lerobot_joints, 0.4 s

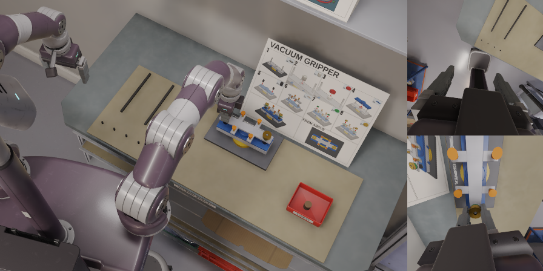R joints 14 58 25 60 -1 37 82, 534 -308 115, 0 0 -100, -100 9 0, 27. L joints -8 1 28 102 0 49 7, 396 142 370, 0 0 -100, 0 -100 0, 94. Torso joints 920. Base. Camera -349 -407 1627, 46 9 -88, 25 -97 3
{"right_j1.pos": 13.9, "right_j2.pos": 57.9, "right_j3.pos": 24.7, "right_j4.pos": 60.2, "right_j5.pos": -0.6, "right_j6.pos": 37.3, "right_j7.pos": 81.5, "right_grip.pos": 29, "left_j1.pos": -7.7, "left_j2.pos": 0.6, "left_j3.pos": 28.2, "left_j4.pos": 102.0, "left_j5.pos": 0.3, "left_j6.pos": 48.8, "left_j7.pos": 7.5, "left_grip.pos": 100, "t1.pos": 920.2, "forward.pos": 0.0, "left.pos": 0.0, "turn_left.pos": 0.0}

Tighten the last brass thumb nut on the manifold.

{"right_j1.pos": 13.8, "right_j2.pos": 57.9, "right_j3.pos": 24.9, "right_j4.pos": 60.0, "right_j5.pos": -0.7, "right_j6.pos": 37.2, "right_j7.pos": 135.8, "right_grip.pos": 23, "left_j1.pos": -7.6, "left_j2.pos": 0.6, "left_j3.pos": 28.2, "left_j4.pos": 101.9, "left_j5.pos": 0.3, "left_j6.pos": 48.9, "left_j7.pos": 7.4, "left_grip.pos": 100, "t1.pos": 920.2, "forward.pos": 0.0, "left.pos": 0.0, "turn_left.pos": 0.0}
